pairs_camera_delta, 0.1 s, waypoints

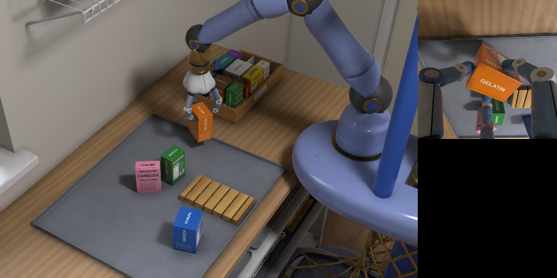R -29 -83 1858, -1 76 65, 44 59 -68, 48, tips 0 -30 145, 29 16 146, -29 16 146. Base. Camera 1273, 1 -76 -65

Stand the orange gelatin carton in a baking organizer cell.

position x=+7 y=-38 z=-9 rotation rx=+0.0 ry=+0.2 rz=+0.3 grip=-14 thumb thumb_x=+0 thumb_y=+4 thumb_z=-1 index index_x=-10 index_y=-5 index_z=-3 middle middle_x=+10 middle_y=-5 middle_z=-3 | base forward=+0 left=-1 turn_left=+0.0
